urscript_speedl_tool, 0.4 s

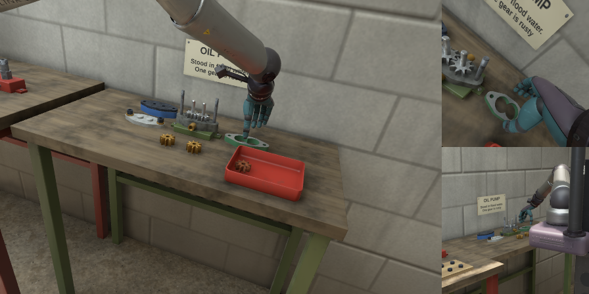R 127 334 753, 0 100 0, 25 0 97, 70, tips 15 5 124, 21 90 125, 4 89 125, -13 90 122, -27 91 109. Base. Camera 389, 7 47 88, 99 -14 0

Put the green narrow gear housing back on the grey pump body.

speedl(in_tool([0.000, -0.002, 0.067, 0.00, 0.00, 0.00]), a=5)
rq_move(69)
set_thumb([0.000, 0.000, 0.000])
set_index([0.000, 0.000, 0.000])
set_middle([0.000, 0.000, 0.000])
set_ring([0.000, 0.000, 0.000])
set_little([0.000, 0.000, 0.000])
set_base([0.000, 0.000, 0.000])
